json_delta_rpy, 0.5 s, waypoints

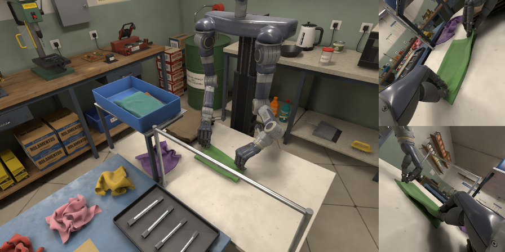R 423 117 31, 54 43 -72, 56 45 69, 0, tips 15 47 124, 22 54 127, 5 42 123, -12 47 122, -28 49 109. L 427 336 31, 19 0 -98, -79 59 -16, 0, tips 16 -40 125, 22 -54 127, 2 -49 124, -13 -47 121, -28 -49 110. Base. Camera 1129 740 845, -55 -59 -58, -71 70 -5

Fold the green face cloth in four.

{"right": {"position": {"x": -0.8, "y": -0.6, "z": 2.2}, "rotation": {"roll": -0.5, "pitch": 0.6, "yaw": 0.0}, "thumb": {"thumb_x": 1.1, "thumb_y": -2.1, "thumb_z": -3.0}, "index": {"index_x": -1.3, "index_y": -1.0, "index_z": -3.5}, "middle": {"middle_x": -1.0, "middle_y": 15.5, "middle_z": 2.9}, "ring": {"ring_x": -0.5, "ring_y": 12.3, "ring_z": 0.5}, "little": {"little_x": -1.0, "little_y": 12.8, "little_z": 0.5}}, "left": {"position": {"x": -0.4, "y": -0.5, "z": 1.7}, "rotation": {"roll": 0.0, "pitch": 0.7, "yaw": -0.4}, "thumb": {"thumb_x": 0.1, "thumb_y": -5.5, "thumb_z": -4.5}, "index": {"index_x": -0.9, "index_y": -1.0, "index_z": -2.5}, "middle": {"middle_x": 1.8, "middle_y": -7.7, "middle_z": -0.5}, "ring": {"ring_x": -0.5, "ring_y": -12.2, "ring_z": 0.6}, "little": {"little_x": -1.0, "little_y": -9.7, "little_z": 0.0}}, "base": {"forward": 0.1, "left": 0.1, "turn_left": 0.0}}
